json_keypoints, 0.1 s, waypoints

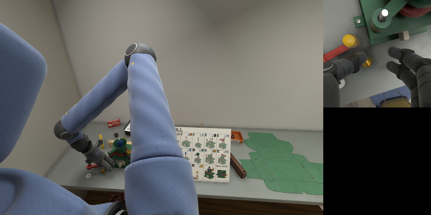R 523 195 55, 27 -15 -95, -19 -98 10, 38, tips 0 -31 177, 15 29 178, -15 29 178. Base. Camera 10 -239 798, 84 16 -51, 19 -98 -1
{"arm": {"points": [491.0, 213.1, 169.5, 528.7, 222.8, 52.4, 517.8, 166.5, 58.4], "thumb": [0.0, -30.8, 176.8], "index": [15.2, 29.3, 178.1], "middle": [-15.2, 29.5, 177.8]}, "base": [0.0, 0.0, 0.000]}

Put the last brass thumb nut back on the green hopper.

{"arm": {"points": [492.9, 214.2, 157.5, 530.4, 223.5, 40.3, 519.2, 167.8, 46.3], "thumb": [0.0, -31.0, 176.7], "index": [15.2, 29.3, 177.9], "middle": [-15.2, 29.6, 177.8]}, "base": [0.0, -0.2, 0.000]}
